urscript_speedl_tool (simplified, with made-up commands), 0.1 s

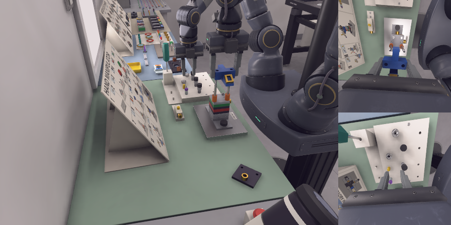R 63 445 953, 1 100 -1, 99 -1 12, 31. L 154 330 695, 0 100 -1, 99 0 13, 62. Base. Camera 1323, -2 56 83, 100 4 0

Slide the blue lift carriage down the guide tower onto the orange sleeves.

right: speedl(in_tool([0.091, -0.034, 0.111, -0.02, -0.02, -0.11]), a=5)
right: rq_move(183)
left: speedl(in_tool([0.019, 0.005, 0.012, 0.00, 0.00, 0.00]), a=5)
left: rq_move(135)
set_base([0.000, 0.000, 0.00])
